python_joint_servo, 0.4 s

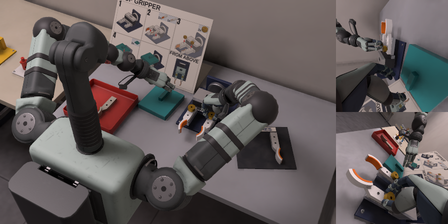R joints 125 28 28 93 2 -32 -84, 530 -130 78, -1 -1 -100, 25 97 -1, 17, tips 13 23 104, 20 49 104, 5 56 105, -8 35 48. L joints 123 26 29 100 -5 -4 -114, 581 89 84, 58 0 -81, 0 100 0, 47, tips 13 -9 104, 20 -69 105, 6 -69 105, -9 -34 55. Torso joints 723. Base. Camera -416 -481 1173, 60 33 -73, 48 -88 -1
right.servo_j([2.181, 0.483, 0.483, 1.615, 0.037, -0.563, -1.459])
right.gripper.move(0.017)
right.move_thumb(0.013, 0.023, 0.104)
right.move_index(0.020, 0.049, 0.104)
right.move_middle(0.005, 0.056, 0.105)
right.move_ring(-0.008, 0.035, 0.048)
left.servo_j([2.152, 0.461, 0.513, 1.751, -0.091, -0.065, -1.990])
left.gripper.move(0.047)
left.move_thumb(0.013, -0.009, 0.104)
left.move_index(0.020, -0.069, 0.105)
left.move_middle(0.006, -0.069, 0.105)
left.move_ring(-0.009, -0.034, 0.055)
torso.move(0.723)
base.move(0.000, 0.000, 0.000)

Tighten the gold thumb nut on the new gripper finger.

right.servo_j([2.182, 0.485, 0.483, 1.612, 0.038, -0.561, -1.456])
right.gripper.move(0.008)
right.move_thumb(0.015, 0.026, 0.103)
right.move_middle(0.004, 0.054, 0.104)
left.servo_j([2.151, 0.458, 0.514, 1.749, -0.089, -0.064, -1.988])
